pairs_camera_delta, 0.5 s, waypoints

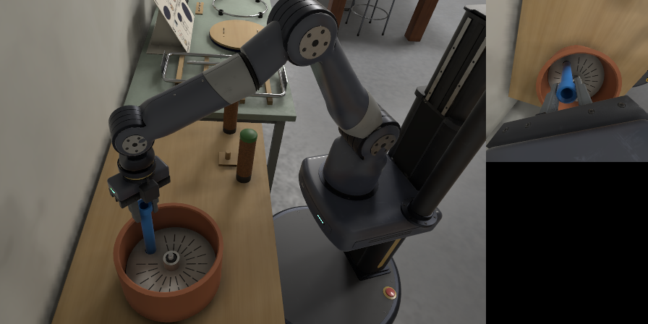R -212 106 780, -8 72 69, 73 -43 53, 31. Base. Camera 839, 8 -71 -70

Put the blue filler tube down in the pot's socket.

position x=-3 y=+8 z=+8 rotation rx=+0.5 ry=+0.1 rz=-0.1 grip=-31 | base forward=+0 left=+0 turn_left=+0.0
